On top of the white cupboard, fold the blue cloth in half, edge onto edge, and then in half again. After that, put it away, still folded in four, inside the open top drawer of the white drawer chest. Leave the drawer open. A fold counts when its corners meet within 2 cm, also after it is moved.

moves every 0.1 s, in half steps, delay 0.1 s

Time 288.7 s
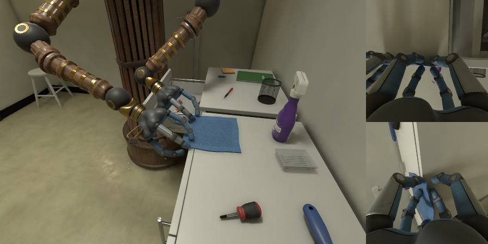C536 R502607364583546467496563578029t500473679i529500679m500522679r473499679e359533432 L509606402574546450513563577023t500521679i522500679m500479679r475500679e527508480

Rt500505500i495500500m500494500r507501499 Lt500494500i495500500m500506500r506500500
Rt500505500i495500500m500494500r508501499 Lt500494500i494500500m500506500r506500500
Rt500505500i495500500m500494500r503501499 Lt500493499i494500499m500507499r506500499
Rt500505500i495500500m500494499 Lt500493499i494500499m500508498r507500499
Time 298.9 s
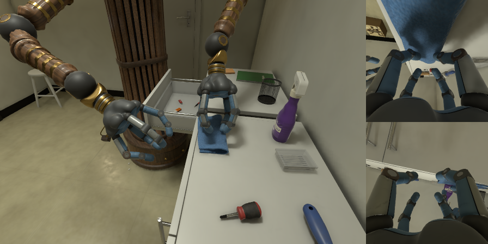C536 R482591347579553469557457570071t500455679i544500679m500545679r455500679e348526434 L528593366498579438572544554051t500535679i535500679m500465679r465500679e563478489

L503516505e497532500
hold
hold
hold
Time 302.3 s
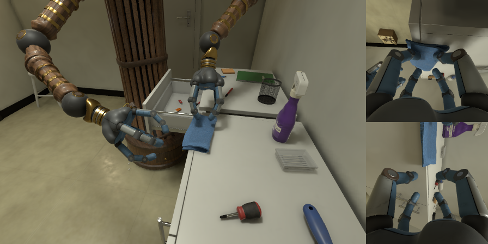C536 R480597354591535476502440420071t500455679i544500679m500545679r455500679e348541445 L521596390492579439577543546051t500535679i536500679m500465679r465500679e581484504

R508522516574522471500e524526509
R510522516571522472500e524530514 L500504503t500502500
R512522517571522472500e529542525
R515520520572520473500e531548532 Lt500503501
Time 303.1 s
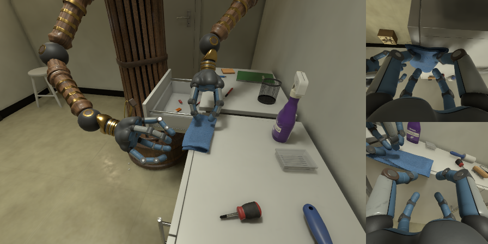C536 R486606363595520478470549418071t500455679i544500679m500545679r455500679e357555454 L521597390492579439578543546049t500533678i534499679m500465679r465500679e580486504

R516506518537508488500 Li501502501
R509502512523506493500 Lt500505502
hold
Li502502500
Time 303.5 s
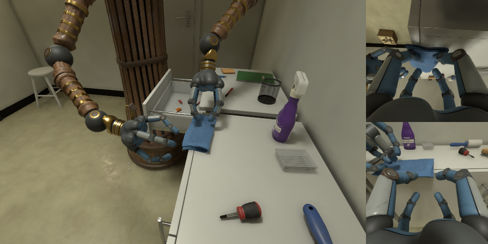C536 R489607365596518477471570435071t500455679i544500679m500545679r455500679e359558457 L521597390492579439578543546049t500533678i534500679m500465679r465500679e580486504

Lt500505502
L500504503t500506502
hold
Li502502501
R502496501
Lt500506503
hold
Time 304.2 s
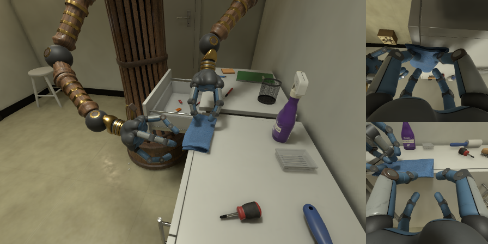C536 R489607365596518477471570435071t500455679i544500679m500545679r455500679e359558457 L521597390492579439578543546050t500534678i534500679m500465679r465500679e580486503

hold
Lt500507502
R504498501t500503500i497500500m500497500r503500500
R521498499500502500500t500506500i495500500m500495500r505500500
R537498496500504500500i495500500m500495500r505500500
R546498493500506500500t500506500i495500500m500495500r505500500
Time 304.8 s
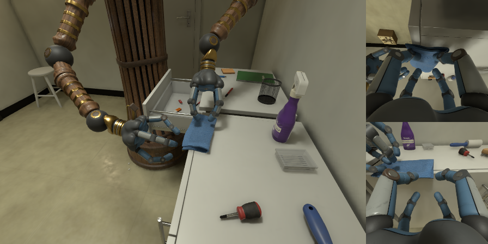C536 R491607365595518476471570435065t500458679i542500679m500543679r458500679e360558456 L521597390492579439578543546050t500535679i535501679m500465679r465500679e580486503

R546496493t500506500i495500500m500495500r505500500
R539492495500504500500t500506500i495500500m500495500r505500500 Li503501502
R527488495t500506500i495500500m500495500r506500500
R514490498t500506500i495500500m500495500r506500500
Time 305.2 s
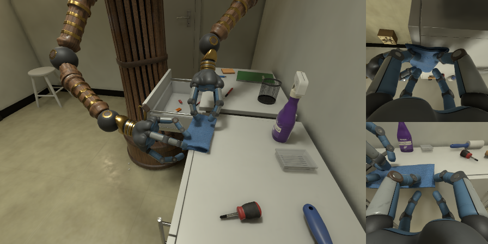C536 R501607363595518474469570436051t500466679i536500679m500537679r464500679e367559454 L521597390492579439578543546050t500534679i535500679m500465679r465500679e580486503

Rt500506500i495500500m500495500r505500500 Lt500507503
Rt500506500i494500500m500494500r506499500 Li503500501
Rt500506500i494500500m500494500r506499500
Rt500506500i494500500m500494500r506499500
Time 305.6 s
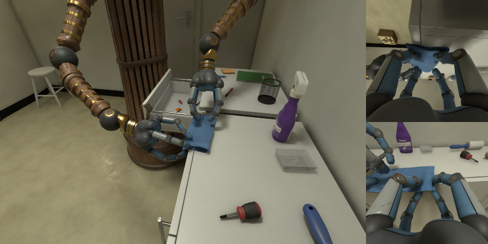C536 R502606362595518473468570436038t500474679i530500679m500531679r468501679e367559453 L520597390492579439578543546050t500535679i535501679m500465679r465500679e580485503

Rt500506500i494500500m500494500r506499500
Rt500506500i494500500m500494500r506499500 Li503500500
Rt500506499i494500499m500494499r506499499 Lt500507502
Rt500507499i494500499m500494499r507499499
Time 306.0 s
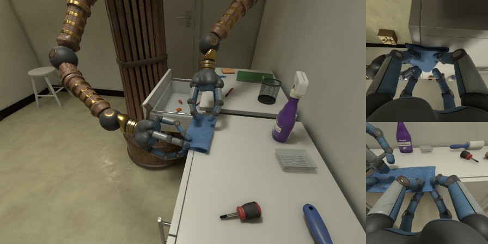C536 R502606362595519473468570436024t500480680i523500680m500524679r473501680e367559453 L521597390492579439578543546050t500535679i535500679m500465679r465500679e580485503

Rt500507499i494500500m500494500
Rt500502499i494500500m500495500r506498500
Ri493500499m500494500r505498500 Li502502501
Ri492500498m500493499r506498499
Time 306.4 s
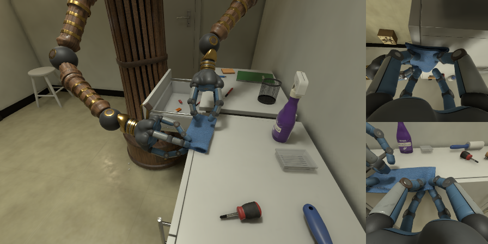C536 R502605362595518473468570436016t500483681i519500680m500518680r478502679e367559453 L521597390492579439578543546050t500535679i535499679m500465679r465500679e580486503

Ri491500498m500493499r506498499
Ri496501498m501492499r506498500
R506498502497500500500m501492499
R508494503492500501500r506499500
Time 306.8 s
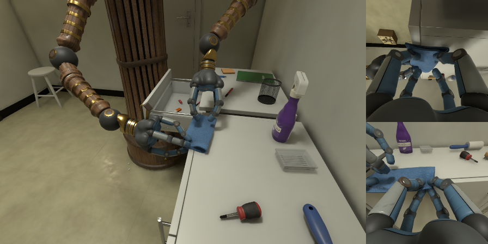C536 R502606362595518473468570436013t500481680i516498681m499514681r483501679e367559453 L521597390492579439578543546050t500535679i535500679m500465679r465500679e580486503

R508488503486498502500m501497497r507499499 Li502502501
R509482505481496505500r507499499e503496492
R510478503474494507500r508498498e502494491
R509474505468494508500r508497499e502498497
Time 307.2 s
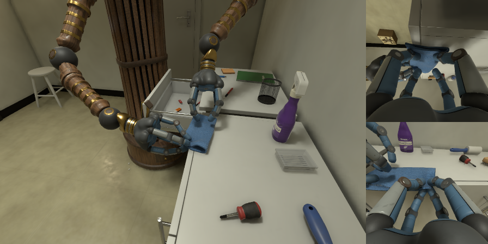C536 R501604362594519473467563429013t500482680i516499680m499514681r486503680e366559453 L521597390492579439578543546050t500535679i535500679m500465679r465500679e580486503

R512472507467494507500r510497500e503502500
R513474510465494508500t500503499i496501498m501495498e503502500 L506506502
R511474509464494510500t500515492i479501488m501479488r523498485 L510504500i501502501
R511476509464494510500t500527483i463501474m501463473r539498467 L514504501
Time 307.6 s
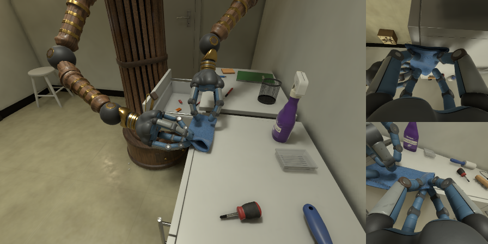C536 R504599363595519473468541415013t500481680i517499681m499514681r488502684e365558452 L521597390492579439577543546050t500534678i535500679m500465679r465500679e580486504

R516476512465492508500t500534476i454501462m501454461r548498454 L517506501
R519478512467492510500t500531478r547498457 L518506499
R520478513467494510500 L518504499
R519478515466494511500i457502464m502456463 L517504501i502503500
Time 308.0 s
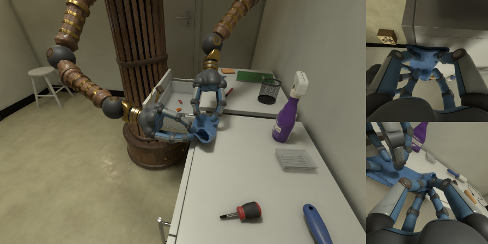C536 R507594365594519473470514406006t500486678i513498679m498511679r489502682e365557452 L523597390492579440577543546050t500535679i534500679m500465679r465500679e581485504

R518480516466492511500 L517506501
R512480517466492511500e500492490 L514506501
R511482519467492510500e495490491 L513504503
R510482520467494510500e495490491 L510498510
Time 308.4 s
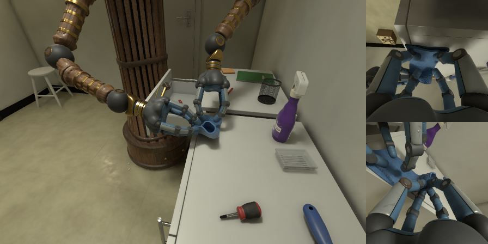C536 R510590368594520473476486404005t500486678i513498679m498511679r489502682e364556451 L526597389492579440577543546050t500535679i534500678m500465679r465500679e581484504

R509484525466492511500 L508488519
R505484522466492511500 L508478529t500505502
R506486525466492511500 L509468537t500502501i502500501
R506486525466492511500 L509462543499502502500t500498500i500498500
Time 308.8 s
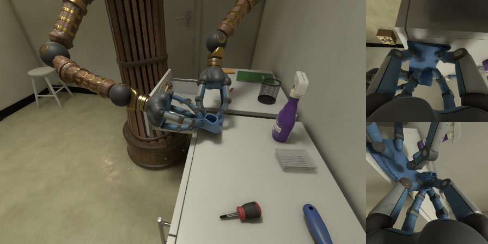C536 R512587372594521473483460410005t500486678i512498679m497511679r488502682e361553449 L528594392492579440577543546056t500540681i536502679m500465679r465500679e584482507

R507488526466492511500 L507458546t500495499i499498500
R507490526466492511500e493476477 L508458547497502500500t500495498e528472535
R506492525467490512500e494468469 L508460547496504502500e529474538
R507492523471492511500e496466469 L509464543496504502500e526476535
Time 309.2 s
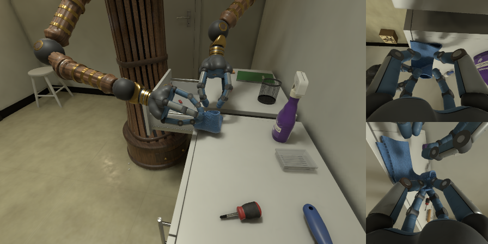C536 R514585377594522473493437423005t500487678i512498678m497510679r488502682e358548446 L530585402491578438578544545052t500536680i536501679m500465679r465500679e592477516

R507496521474494510500e498458463 L507468539497504500500e519480530
R507496521475492509500e501474476 L506472535e518482529
R507494521477492507500e505522517 L505472532497502500500e515482527
R505496522477494510500e507544536 L505474532497502500500e515482527
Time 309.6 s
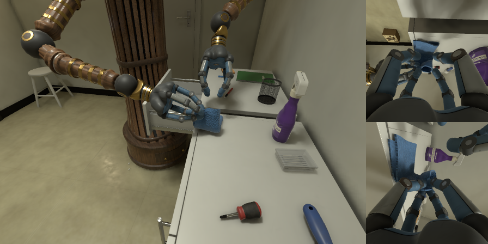C536 R515585381593524473502422438004t500487678i511498678m496510679r488501682e356540439 L531578410489577437579545542050t500535679i535500679m500465679r465500679e598472524

R504496521474494510500e508534529 L507474533499504502500
R505498522469492511500e508520516 L507472533499504502500
R507502523467490512500 L506474531497502500500
R507502523467490512500 L505478527497502500500
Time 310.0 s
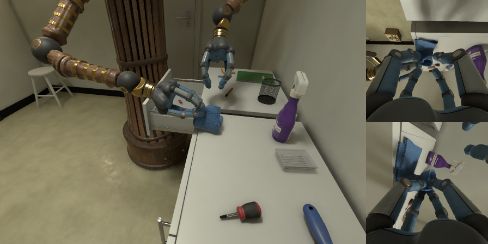C536 R516585385593526473512411456004t500487678i511498678m496510679r487501682e357549447 L533572417487576436579546539050t500535679i535500679m500465679r465500679e601467531

R505502522467490512500 L505482522
R505504522467490512500 L504484518
R505504517475492509500 L500488513
R501502508489496504500
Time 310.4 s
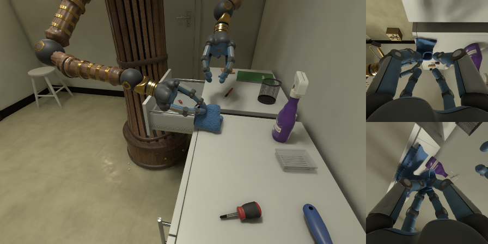C536 R517586390592529474524405480004t500487678i511497678m496510679r487501682e357551449 L534568422487575435580547538050t500535679i535500679m500465679r465500679e604465536

hold
hold
R500498503 L500500503
R503500510492498504500 L502500494500504500500
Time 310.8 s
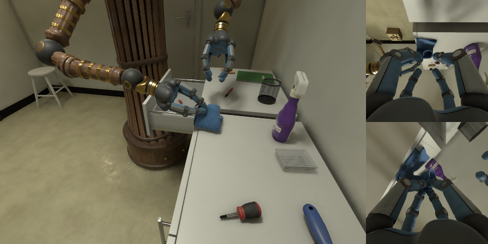C536 R517586391592529474526405485004t500487678i510497678m496510679r487501682e357551449 L534568422487575435580547538050t500535679i535500679m500465679r465500679e604464536

R507502521478498508500 L505502481500510500500
R507506526471498511500 L506506469500514500500
R507508526470498512500 L511508460503516500500
R506508525470496515500 L510508455503518500500
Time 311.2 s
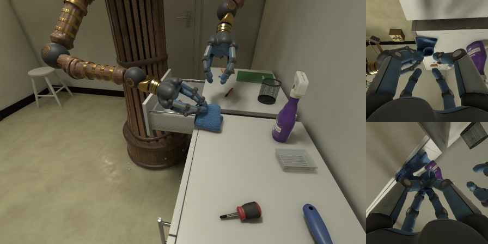C536 R519587394591530471531405498004t500487678i510497678m496510679r487501682e359557455 L535569418483575436582547533050t500535679i535500679m500465679r465500679e602461533

R507508523470496515500 L510508455503520500500
R507510523472496513500 L509508456504520498500
R505510522472496513500 L510504455502518497500
R504508518476496511500 L509498456500514497500
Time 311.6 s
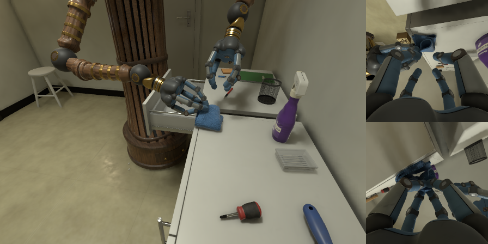C536 R520590399588533467541411520004t500487678i510497678m495510679r487501682e361563462 L537572408474577442586546522050t500535679i535500679m500465679r465500679e590447518

R503506512483498509500 L506496469500510500500e436468445
R504504511488498509500 L505500484501508498500e466494468
R504502511489498507500 L507506488502508497500e479506475
R504504511489498507500 L507504485503508500500e485514478
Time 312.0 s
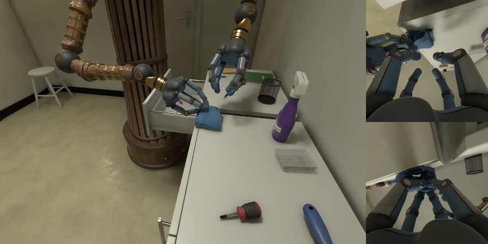C536 R521592401586535464547418534004t500487678i510497678m495510679r487501682e363565465 L538572400469577444588545514050t500535679i535500679m500465679r465500679e577439507

R503506510485496509500 L503504480502508501500e486518479
R503508510479494511500 L505506471501512498500e486528476
R501508506477492513500 L506506469501514498500e487532477
R502508504481492511500 L507504475501510498500e490530480
